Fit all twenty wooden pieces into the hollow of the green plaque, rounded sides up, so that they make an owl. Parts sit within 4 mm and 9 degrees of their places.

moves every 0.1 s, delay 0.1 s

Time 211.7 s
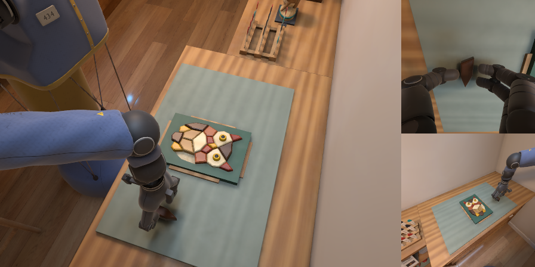C556 R473710325500600500538500592034t500471659i515528660m485528660e374585302

R500499500t500502500i500498500m500498500
R500501499t500503499m500498499
R501504499t500501500i500499500m500499500
R501506500
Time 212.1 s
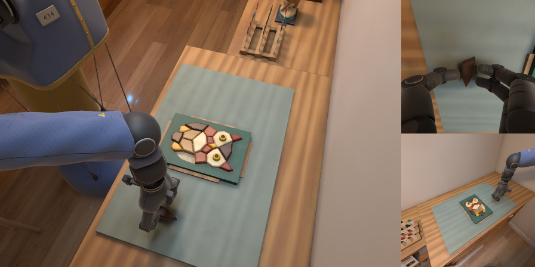C556 R473711325500600500539500592031t500473658i515526660m485526660e374585302

R500506501500501499500
R499505502
R499502501
R500501501
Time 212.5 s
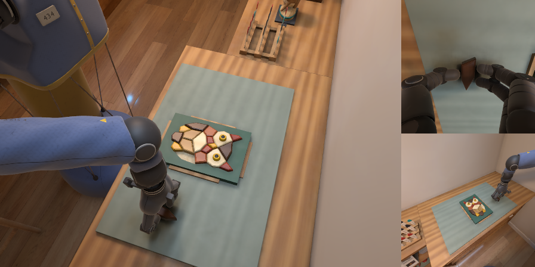C556 R473714325500600500539500592032t500472659i515526660m485526660e374587301

hold
hold
hold
Rt500504500i500495500m500495500
hold
